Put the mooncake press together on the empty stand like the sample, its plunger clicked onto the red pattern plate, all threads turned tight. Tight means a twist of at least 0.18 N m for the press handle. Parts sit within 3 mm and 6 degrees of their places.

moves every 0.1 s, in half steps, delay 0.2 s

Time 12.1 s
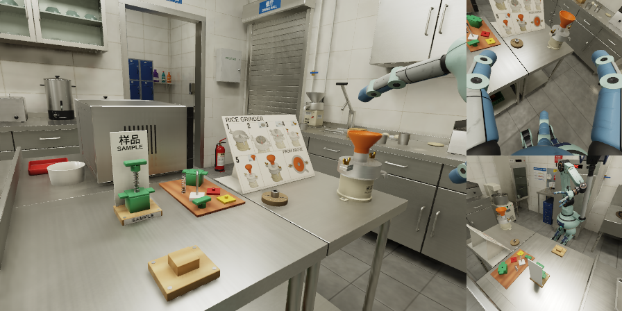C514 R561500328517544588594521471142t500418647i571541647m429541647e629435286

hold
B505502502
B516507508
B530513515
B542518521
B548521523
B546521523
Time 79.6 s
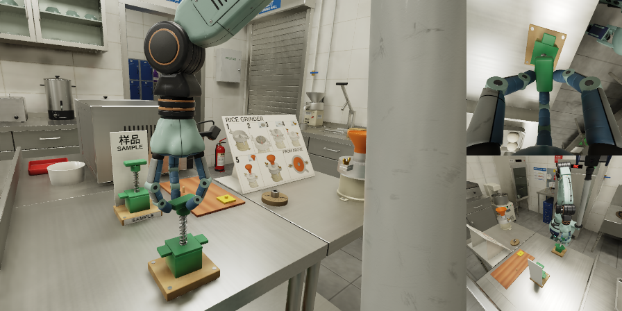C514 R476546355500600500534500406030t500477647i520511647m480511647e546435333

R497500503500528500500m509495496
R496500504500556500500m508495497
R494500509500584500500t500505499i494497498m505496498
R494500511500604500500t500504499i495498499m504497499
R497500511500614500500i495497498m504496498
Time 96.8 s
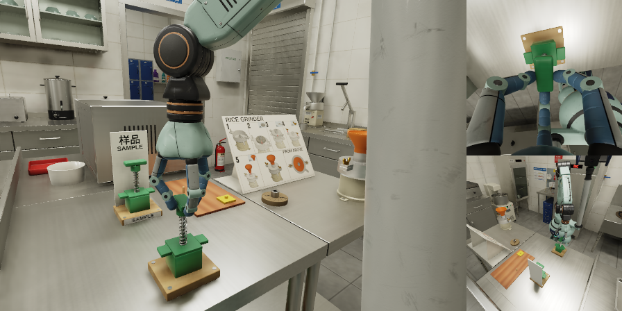C514 R479547355500600500600500491029t500478646i520512646m482512646e548435333

Ri504502500
Ri502501501m497501501
R500498500500498500500
R500486500500486500500
R500474500500468500500
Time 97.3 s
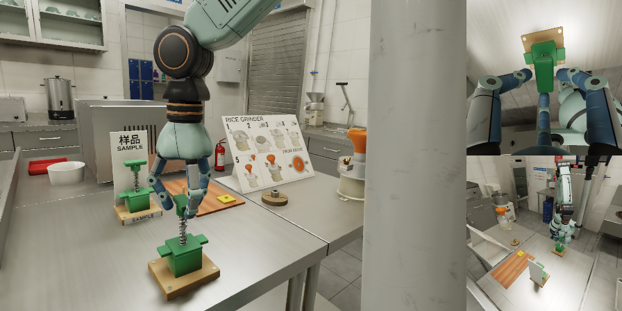C514 R479547355500600500600500491042t500471646i526515646m475514646e548435333

R500474500500434500500
R500482500500404500500
R500492500500390500500
R500498500500386500500
R500500500500386500500
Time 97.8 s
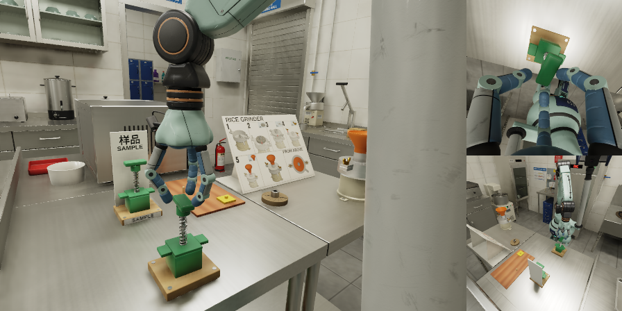C514 R479542355500600500588500547042t500471646i525515647m475514647e551434332

R500500500500386500500
R500500500500386500500
R500500500499388501500
R500500500499406501500
R500500500500426500500
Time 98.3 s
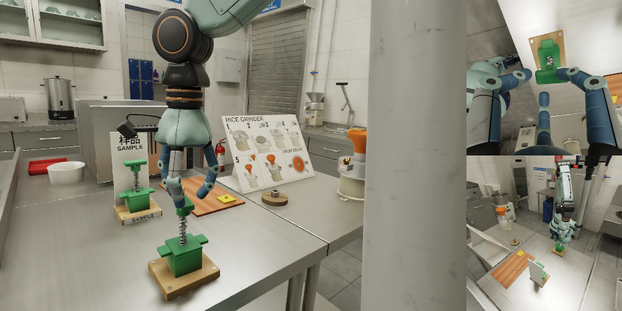C514 R479542355500600500501500600042t500471646i525515647m475514647e551434332

R500500500500458500500
R500500500500486500500
hold
hold
R500514503500496500500
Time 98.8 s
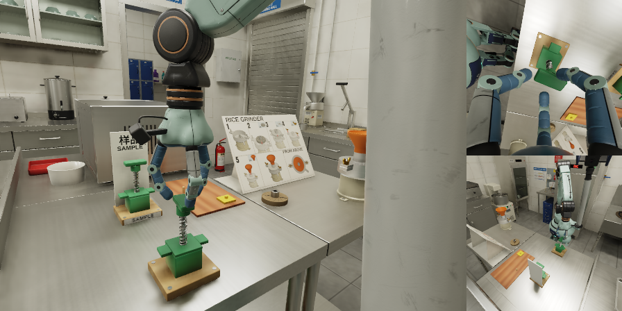C514 R479542355500600499457501590042t500471646i525515647m475514647e551434332

R500526506500494500500t500505500i495497500m505497500
R500526506500496500500
R500516503t500510500i491495500m505497500
R500508500t500505500i495497500m505497500
Rt500499500i499500500m505497500
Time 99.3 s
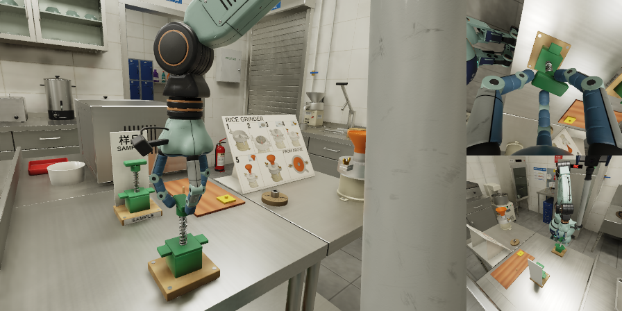C514 R479546356500600499455501589033t500475647i522512647m479512647e549435333

Rt500504498i493496497m506497497
Rt500513495i484491492m514492492
Rt500520491i476487486m522488487
R499500499500504500500t500515494i481490490m517491491
R497502497500528500500
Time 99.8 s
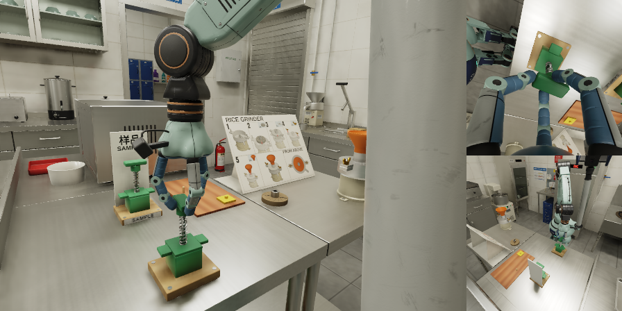C514 R479547356500600499455501589027t500478646i519510647m482510646e548435333

R493502496500554500500
R491502497500572500500
R490502499500580500500
R492502500500576500500t500514494i481490490m518490490
R492502503500572500500t500516493i479488488m520489489
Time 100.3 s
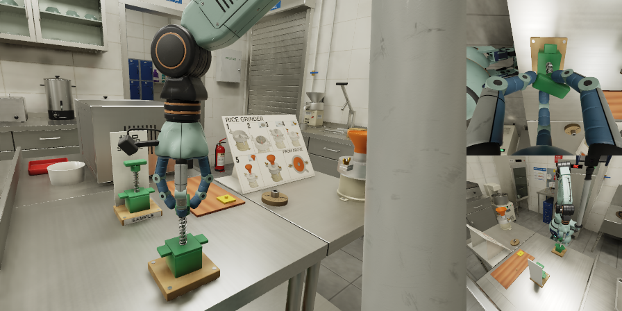C514 R478547355500600499495501600026t500479646i519510646m482510646e547435333

R492502503500576500500t500518492i476487486m522488487
R490502504500582500500t500519491i475487485m523487486
R492502506500576500500
R493502507500568500500t500518491m522486486
R496502507500558500500
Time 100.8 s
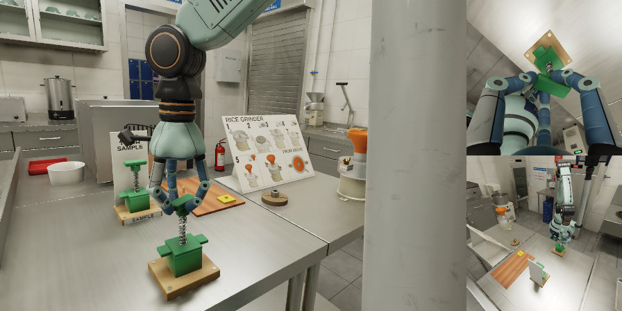C514 R476547355500600500562500578025t500479646i519510646m483511646e546435334

R497502506500546500500
R497502506500536500500i473489485m520485487
R497502506500526500500
R499502504500518500500
R500502503500512500500i472491485m519484487
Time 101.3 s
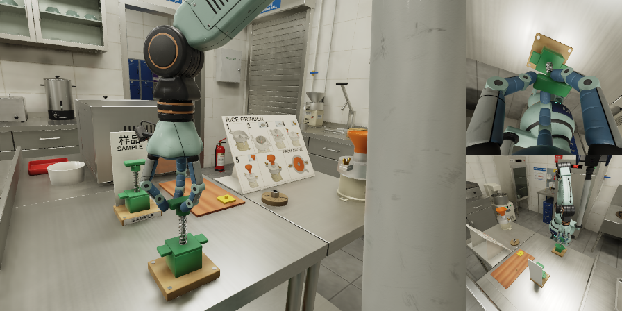C514 R475547356500600500590500544025t500479646i520508646m484511646e545436334

hold
hold
R500502500499488499500
R500502500499476499500i472492485m519483487
R501502499500470500500
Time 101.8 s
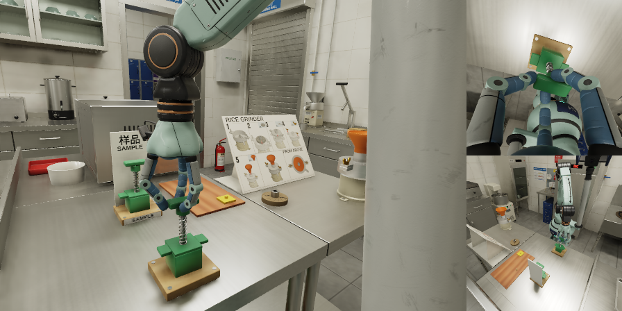C514 R475547357500600500592500539025t500479646i520509646m484511646e545436334

R503502497500470500500
R503500497500472500500
R501500499500476500500i476488486m523486486
R501502499500482500500i477487486m525488485
R501502499500490500500t500511495i486491492m518492491
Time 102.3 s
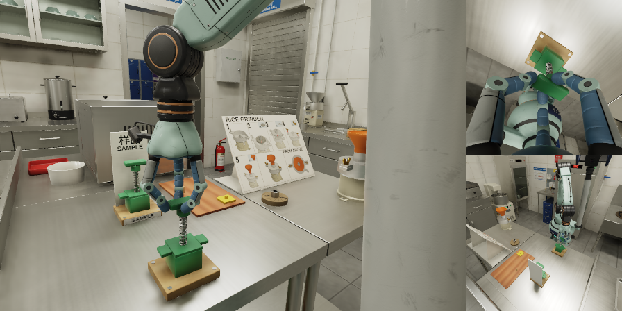C514 R475547356500600500579500562025t500480646i516512646m480508646e545436334

R501500499500494500500t500504499i495497498m506497498
R501500499500498500500t500499500i501501500m499500500
Rt500497500i503502500m498501500
R500502500t500495500i504502500m497502500
Rt500493500i507502500m496505500
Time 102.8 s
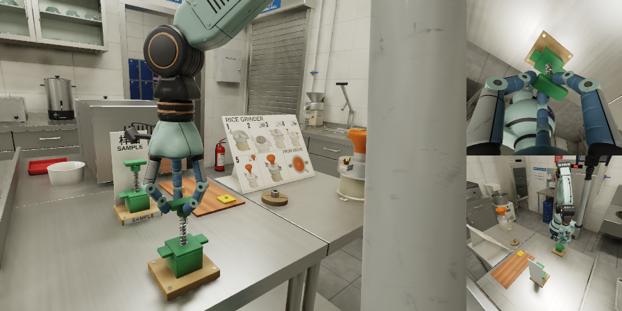C514 R475547356500600499574500567029t500478646i517513646m478508647e545436334

Rt500495500i508502500m497505500
Ri505500500
R500496500t500495500i506502500m496505500
R500476500501500504500t500483500i514508500m486510500
R503458500503500508500t500477500i520511500m480512500
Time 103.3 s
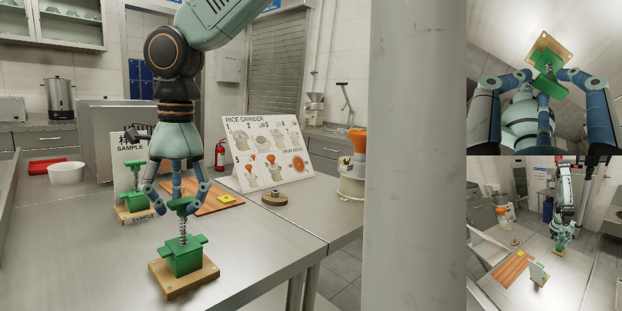C514 R476547356500600499574500567043t500471646i525515646m474513647e545436334

R504456499506500520500t500482500m484510500
R504464499509502528500
R506470497510502532500
R506472497512502534500
R507470499512502534500
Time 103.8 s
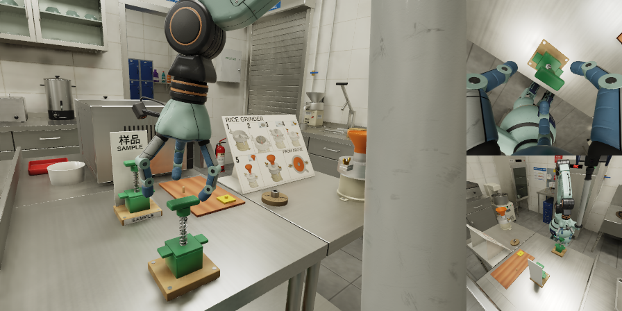C514 R476538356484599505574509567088t500448646i545526646m455526647e556433330

R508468497512502534500
R511468494512502534500
R513468493512502534500
R514464494512502534500
R514460494512502534500
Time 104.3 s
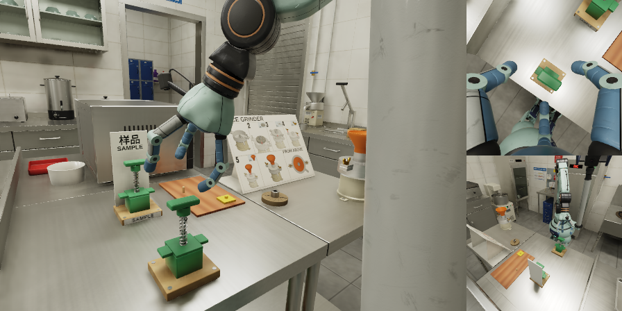C514 R477529355454587515569525567089t500447646i546526646m455527647e577431321

R515452493513502532500
R517446491512502531500
R518444490509500523500
R515450493504500513500
R507470496
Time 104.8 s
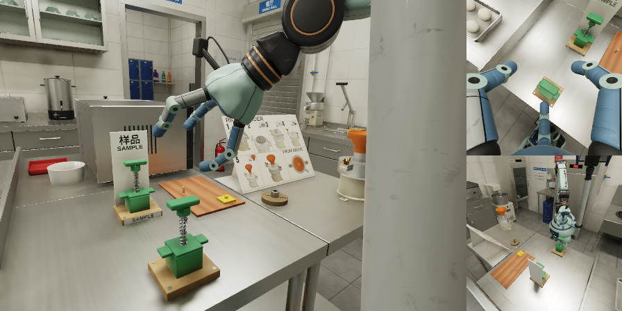C514 R481515354430567524561538570089t500447646i546526646m455527647e597435312

R501490499501500501500
hold
hold
hold
hold
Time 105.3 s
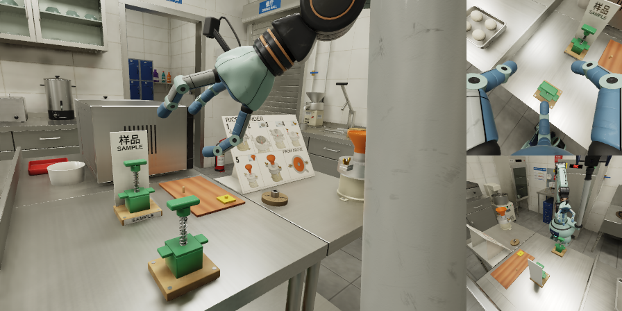C514 R482510353428564525559539570089t500447646i546526646m455527647e605438309

hold
hold
hold
hold
hold
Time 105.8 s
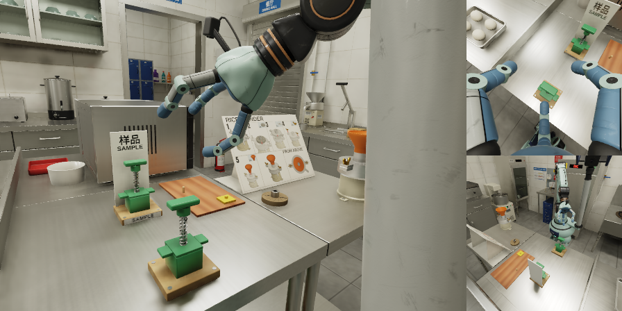C514 R482510353428564525559539570089t500447646i546526646m455527647e605438309

hold
hold
hold
hold
hold
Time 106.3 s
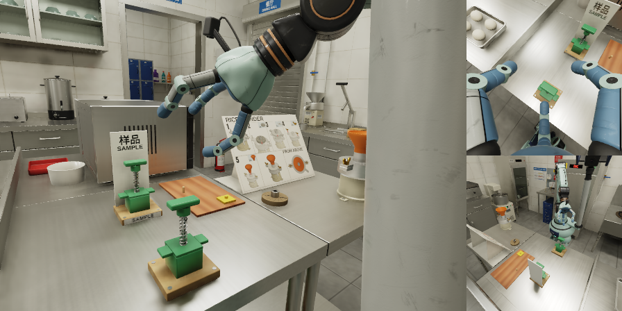C514 R482510353428564525559539570089t500447646i546526646m455527647e605438309

done
